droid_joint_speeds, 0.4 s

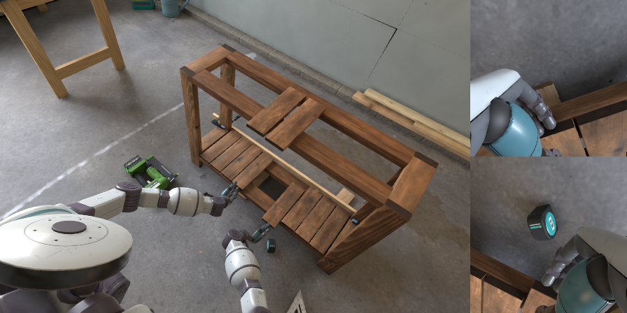R joints 92 28 -88 79 -9 -61 -82, 916 -161 180, 98 -20 1, 0 -5 -100, 31, tips 22 32 153, 30 83 155, 6 84 154. L joints 88 22 -72 67 -8 -48 -88, 991 143 178, 98 21 -2, 0 11 99, 30, tips 21 -32 153, 30 -83 155, 6 -83 154. Torso joints 11. Base. Camera 337 -342 1585, 47 36 -80, 67 -74 6

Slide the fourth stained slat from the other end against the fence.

[-0.02, -0.01, 0.09, -0.03, 0.05, 0.21, 0.12, 0.74, 0.000, 0.000, 0.000, 0.000, 0.000, 0.000, 0.000, 0.000, 0.000, 0.00, 0.00, 0.00, 0.00, 0.00, 0.00, 0.00, 0.71, 0.000, 0.000, 0.000, 0.000, 0.000, 0.000, 0.001, -0.003, -0.001, 0.000, 0.000, 0.000, 0.000]
